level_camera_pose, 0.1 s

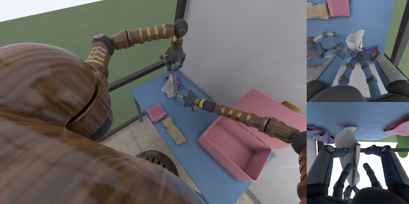R 199 757 541, -64 42 65, -71 -65 -28, 60, tips 0 -40 179, 40 0 179, 0 39 179, -40 0 178. L 143 573 644, 0 100 0, -97 0 26, 7, tips 0 14 179, 17 -1 180, 0 -13 179, -14 -1 180. Base. Head 35 58. Camera 1683, 0 85 53, 100 0 0
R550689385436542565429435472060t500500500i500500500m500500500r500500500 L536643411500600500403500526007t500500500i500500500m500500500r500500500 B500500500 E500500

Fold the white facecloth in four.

R547691389436542564429436471060 L536643411500600500403500526000t500491495i485501492m500512493r514500492 E499500
